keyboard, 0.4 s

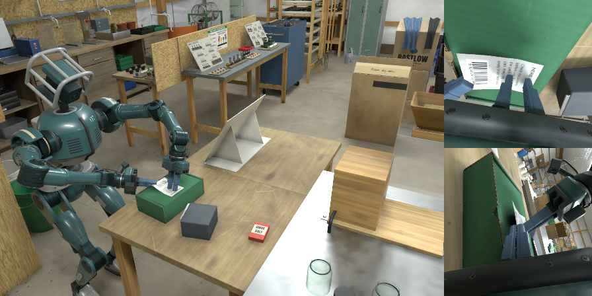R -323 799 1241, 98 20 8, 21 -97 -14, 0. L -240 801 1209, -20 93 -30, 81 -1 -59, 20. Base. Camera 1696, -2 46 89, 100 4 0

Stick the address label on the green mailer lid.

R> z14
